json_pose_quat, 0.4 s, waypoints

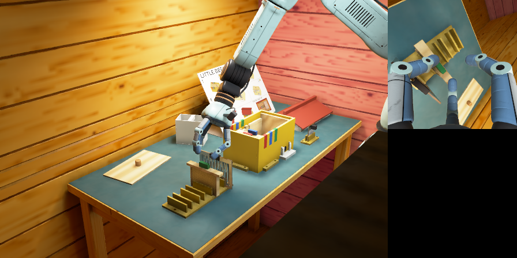R 514 207 145, 19 59 -79, 94 12 31, 50, tips 0 -33 147, 29 17 147, -28 17 147. Base. Camera 98 1192 663, 38 -84 -39, -92 -40 -3
{"arm": {"position": [0.514, 0.207, 0.145], "rotation": [0.117, -0.592, -0.738, -0.304], "gripper": 0.050, "thumb": [0.000, -0.033, 0.147], "index": [0.029, 0.017, 0.147], "middle": [-0.028, 0.017, 0.147]}, "base": [0.000, 0.000, 0.000]}

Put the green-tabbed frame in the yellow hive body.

{"arm": {"position": [0.516, 0.210, 0.136], "rotation": [0.116, -0.591, -0.737, -0.306], "gripper": 0.051, "thumb": [0.000, -0.034, 0.147], "middle": [-0.029, 0.017, 0.147]}}
